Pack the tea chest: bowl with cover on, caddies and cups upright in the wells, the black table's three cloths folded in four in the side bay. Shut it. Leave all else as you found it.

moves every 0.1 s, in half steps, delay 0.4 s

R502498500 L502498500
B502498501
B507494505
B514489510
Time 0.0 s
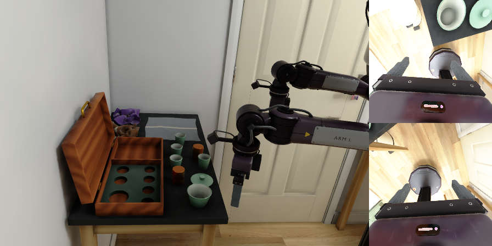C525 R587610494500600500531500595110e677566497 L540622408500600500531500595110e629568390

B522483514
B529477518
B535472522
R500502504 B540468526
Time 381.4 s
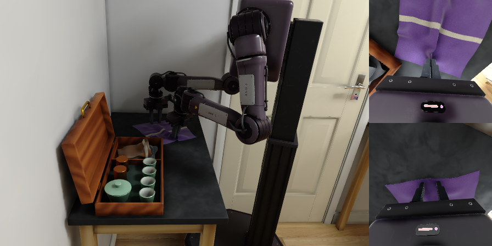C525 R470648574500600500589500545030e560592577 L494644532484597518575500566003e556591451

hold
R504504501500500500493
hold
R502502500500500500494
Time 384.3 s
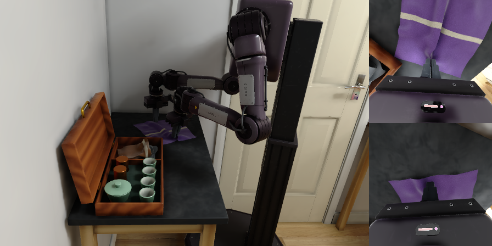C525 R470646574500600500589500545000e561592577 L494644532484597518575500566003e556591451

R503498503498498498523
R501500506498498498500
R501500506495498497540
R503500505493496497540
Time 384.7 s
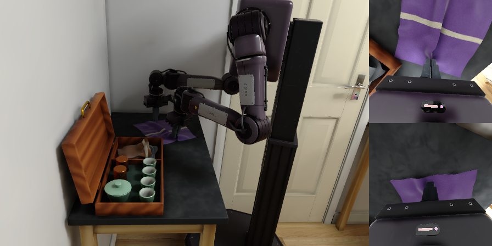C525 R470645574500600500589500545000e560592577 L494644532484597518575500566003e556591451

R503502505493496497536
R503508505496498499500
R501510504498498498500
R502512502
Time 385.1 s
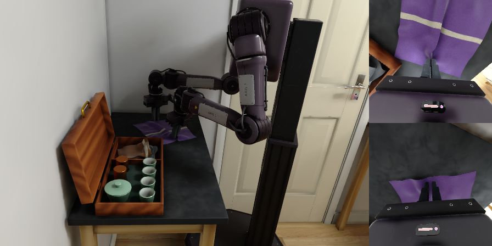C525 R470645575502600497589499546015e559592576 L494644532484597518575500566003e556591451

R500508502
hold
hold
hold
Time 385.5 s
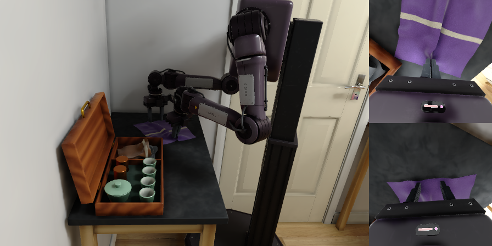C525 R470647576504600494588500548051e559591575 L494644532484597518575500566003e556591451

R504500499
R504502499
R502502500
R502504500
R502504500500500500493
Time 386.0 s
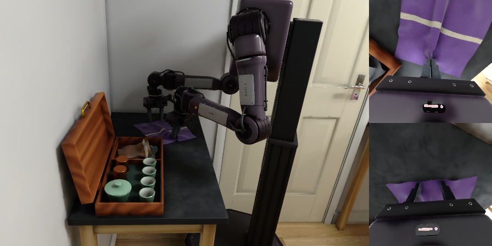C525 R470648577504600494588500548051e558591575 L494644532484597518575500566003e556591451

hold
hold
R502504500500500500504
hold
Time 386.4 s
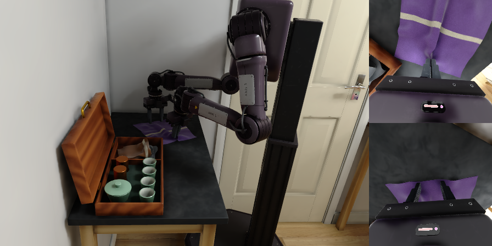C525 R470648576504600494588500548051e558591575 L494644532484597518575500566003e556591451

hold
hold
hold
hold
hold
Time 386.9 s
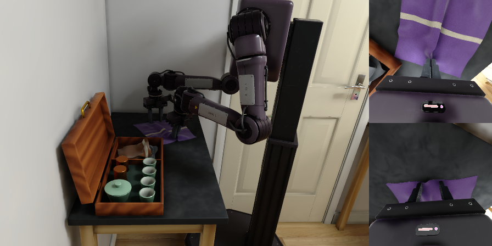C525 R470648576504600494588500548044e558591575 L494644532484597518575500566003e556591451

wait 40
R504506499500500500493
hold
R504504499
R504504499498500500504
hold
hold
R502504500500500498494
hold
hold
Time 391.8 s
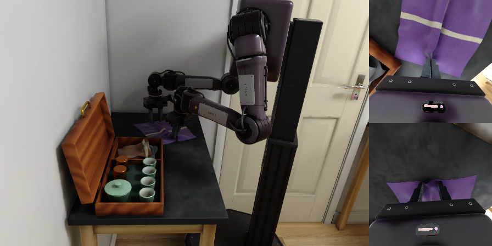C525 R470648576503600494588500548038e559591575 L494644532484597518575500566003e556591451

hold
hold
R504502501
R504502501500500500493
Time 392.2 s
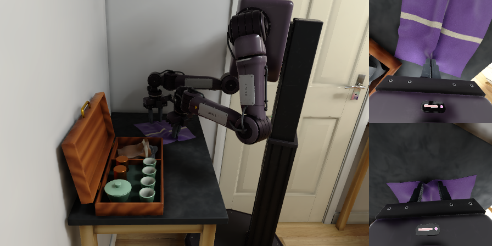C525 R470648576504600494587500548038e558591575 L494644532484597518575500566003e556591451

hold
hold
R502504500
R502504500500500500494
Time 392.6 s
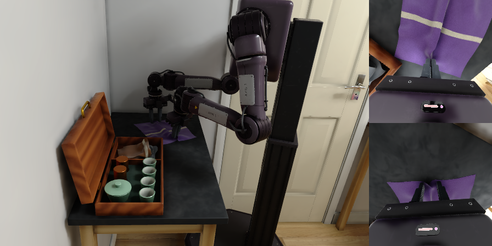C525 R470648576504600494588500548026e558591575 L494644532484597518575500566003e556591451

hold
hold
R504502499
R504502499500500500494
hold
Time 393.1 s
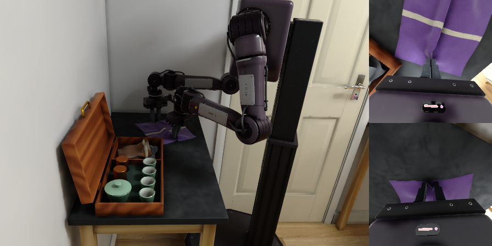C525 R470648576504600494588500548020e558591575 L494644532484597518575500566003e556591451

hold
R502504502
R502504502500500500493
R502504500500500500493
R504504499500500500495
R504504499500500500495
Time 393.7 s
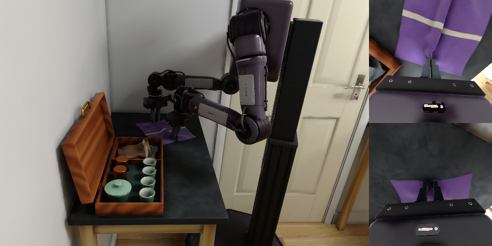C525 R470648576503600494588500548014e558591575 L494644532484597518575500566003e556591451

R504504501500500500495
R504502501
hold
R504504499
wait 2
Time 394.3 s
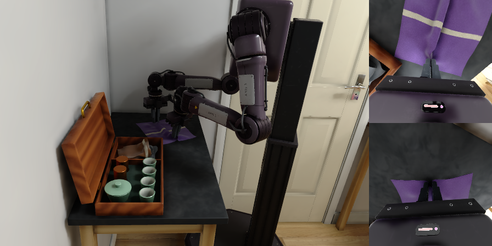C525 R470648576503600494587500548010e559591575 L494644532484597518575500566003e556591451

hold
R504502499
hold
R502502500
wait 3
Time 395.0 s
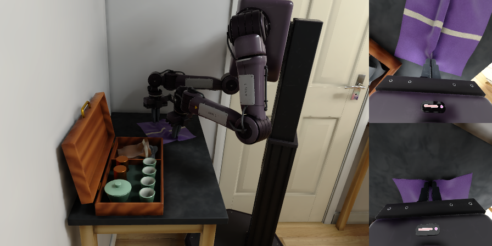C525 R470648576503600494588500548003e559591575 L494644532484597518575500566003e556591451

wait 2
Le486502501
Le475504499
Le474504504
Le475504506
Le472502504
Le468502503
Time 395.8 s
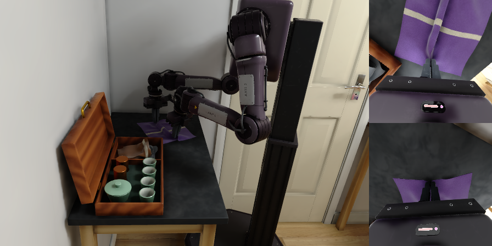C525 R470648576503600494588500548003e559591575 L494644532484597518575500566003e555591450

Le463500500
Le459500499
Le452496496
Le447494493
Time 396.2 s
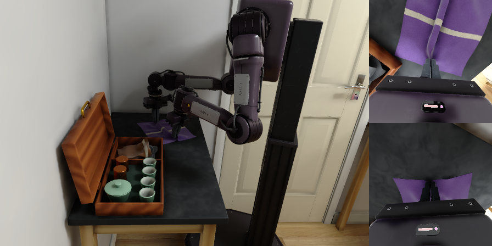C525 R470648576503600494588500548003e559591575 L494644532484597518575500566003e548592450

Le441488493
L502500502e436484490
Le434478488
Le432474489
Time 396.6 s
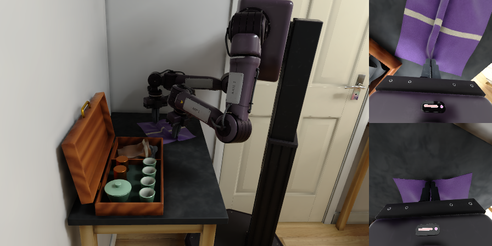C525 R470648576503600494588500548003e559591575 L494644532484597518575500566003e539591448

Le432470489
Le433468493
Le433464495
Le436462498
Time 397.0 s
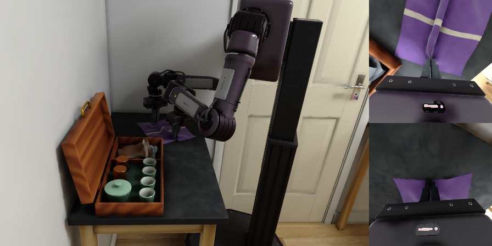C525 R470648576503600494587500548003e559591575 L494644532484597518575500566003e525587445

Le439460501
Le442458505
Le444456506
Le447456510
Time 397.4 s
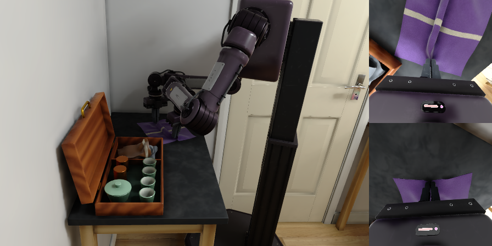C525 R470648576503600494587500548003e559591575 L494644532484597518575500566003e510580443

Le448452514
Le449450518
R502500502 L502498500498502498500e463464517
R502496502500502500500 L500496500495504497500e481484515
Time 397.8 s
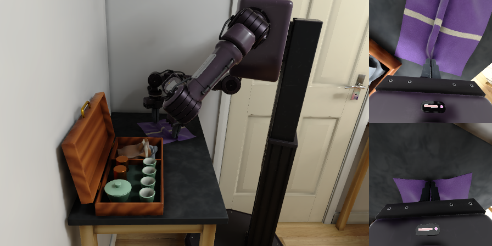C525 R470648576503600494587500548003e559591575 L494644532484597518575500566003e498571444

R504490501502504502500 L498492498493510495500e482486522
R505480503503506503500 L498488498488518494500e478484532
R505474505503506505500 L496484499484522493500e479486542
R506472507503508505500 L494482499480526492500e474480549
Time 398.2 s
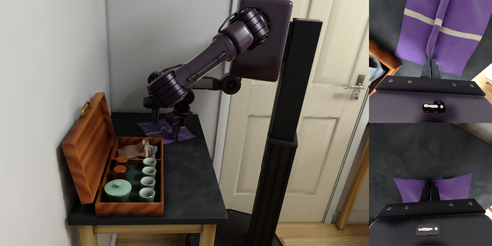C525 R470648576503600494587500548003e559591575 L494644532485597518575500566003e488561447

R506472507503508505500 L489482498480526492500e471468552
R506472507503510505500 L487480499482526492500e470460550
R508472506503514505500 L483478498485526497500e472456539
R510474508502520508500 L477478499493526504500e477454526
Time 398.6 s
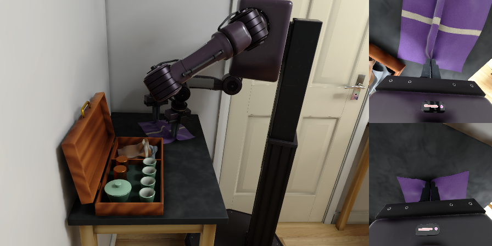C525 R470644577501600495589501545003e561592576 L493642532490599511583502556003e484558453

R512476508500524508500 L473478498497526507500e480454513
R512476506497524507500 L473476498497524507500e481452508
R510478506497522507500 L473476498497522507500e483450508
R508478508499524506500 L471478498497522507500e487454507
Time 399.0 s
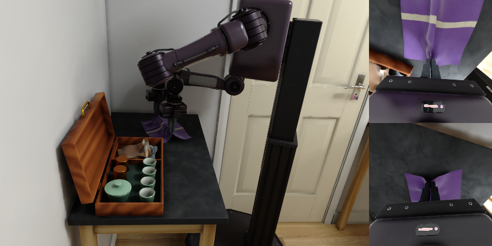C525 R471639578497600498593504537003e564593577 L490638531496600499592504538003e477550463

R506478509499524506500 L469478501499522506500e489452507
R506476507499520506500 L471478500499522506500e491456504
R505476505499518504500 L474476502499520506500
R503478503498516502500 L474476502500516502500
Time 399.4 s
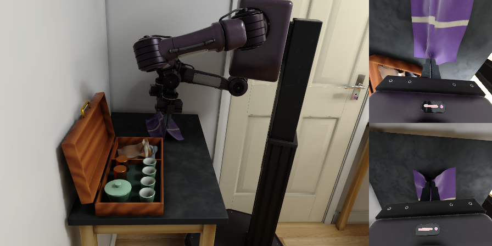C525 R473633580490600498597510521003e568594577 L483633531491600498597509521003e473539465

R501476504500514500500 L472476502500514502500
R498476502500514500500 L474476504500512502500
R498478502500514502500 L474476504500512502500
R498478502500514502500 L474476504500514502500
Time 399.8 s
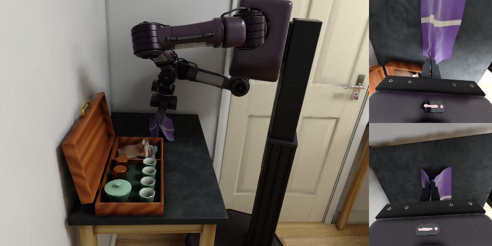C525 R474629582486599499599514504003e570594579 L477628531486599499599514504003e472531466

R497476505500512502500 L476476503500514500500
R495474505500510500500 L476474503500510500500
R495472503500506500500 L480474504498506502500
R493472504 L486472503
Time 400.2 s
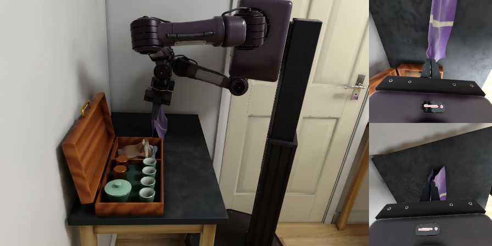C525 R474624582485599501599515494003e569594581 L470623532485599501599515494003e471527464

R493476504 L492476502e498484502
R494484501 L496484501e497480505
R498490500 L498492500e497486505
Le499494504
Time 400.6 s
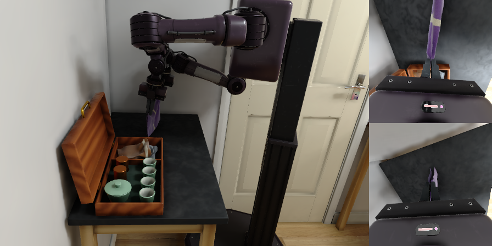C525 R472618583485599502598515486003e566593583 L465618532485599502598515487003e471524463

hold
hold
hold
hold
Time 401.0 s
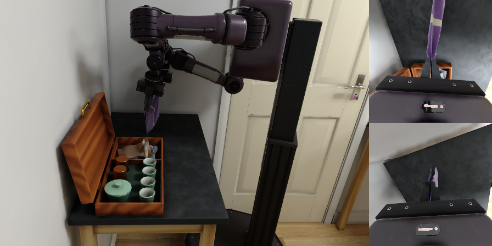C525 R470615583485599502598515486003e564593584 L463615533484599502598516486003e471520463

hold
hold
hold
hold
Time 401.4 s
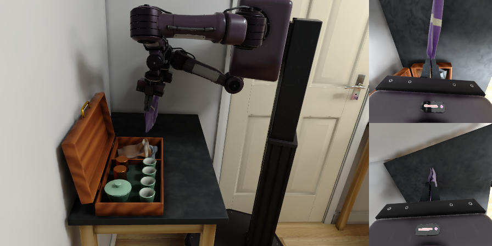C525 R470615583485599502598515486003e564592584 L463615533484599502598516486003e471520463

hold
hold
hold
hold
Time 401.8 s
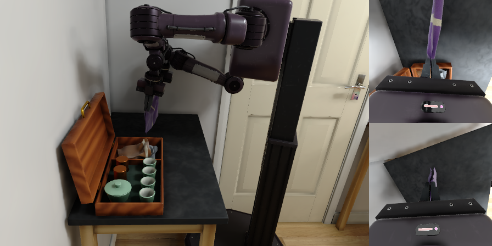C525 R470615583485599502598515486003e564592584 L463615533484599502598516486003e471520463

hold
hold
hold
hold
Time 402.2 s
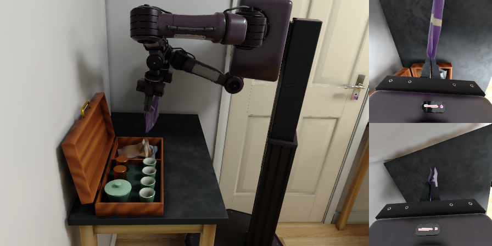C525 R470615583485599502598515486003e564592584 L463615533484599502598516486003e471520463

R504502501500502502500 L504502499
R508508500 L508506498
R512514499501500504500 L512512499500502502500
R514516499501500506500 L516518498501502504500
R520520498501502506500 L520522498501500506500
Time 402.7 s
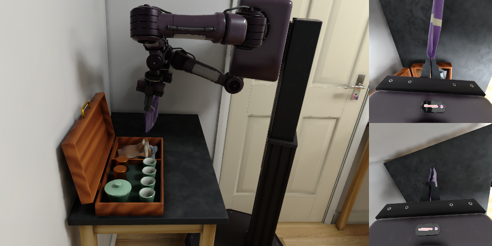C525 R470615584485599502598515486003e564592584 L463615533484599502598516486003e471520463

R524522497499502506500 L524522497502500508500
R526522496499500506500 L526520496502500508500
R526520496502500508500 L528520496501500506500
R528518496502500508500 L526520496502500508500
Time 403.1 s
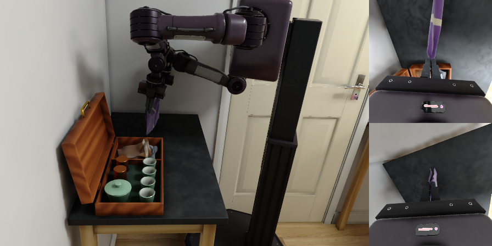C525 R472618583482598503597518486003e568593584 L465618533483599502597517485003e471521463

R528518496502500508500 L526518496502500508500
R528520496502500508500 L528518496502500508500
R526520496501500506500 L528518496500500508500
R526518496501500506500 L528518496500500508500
